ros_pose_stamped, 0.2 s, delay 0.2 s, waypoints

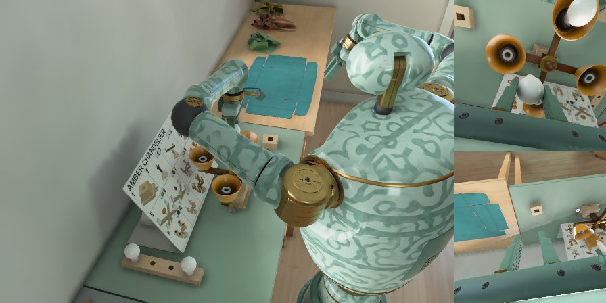R 479 -367 326, 35 32 -88, -68 73 0, 31. L 507 54 265, 0 1 -100, -61 79 1, 42. Base. Camera -279 684 1047, 60 -46 -66, -63 -78 -3
right_pose: {position: {x: 0.4786, y: -0.3670, z: 0.3263}, orientation: {x: -0.356, y: 0.901, z: 0.089, w: 0.230}}
right_gripper: {position: 0.0309}
left_pose: {position: {x: 0.5072, y: 0.0539, z: 0.2652}, orientation: {x: -0.325, y: 0.946, z: 0.007, w: 0.001}}
left_gripper: {position: 0.0422}
base: {forward: 0.0000, left: 0.0000, turn_left: 0.000}

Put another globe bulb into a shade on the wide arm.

right_pose: {position: {x: 0.4782, y: -0.3663, z: 0.3259}, orientation: {x: -0.353, y: 0.903, z: 0.088, w: 0.228}}
left_pose: {position: {x: 0.5249, y: -0.0108, z: 0.2496}, orientation: {x: -0.489, y: 0.872, z: -0.001, w: 0.003}}
left_gripper: {position: 0.0325}
base: {forward: 0.0000, left: 0.0004, turn_left: -0.001}
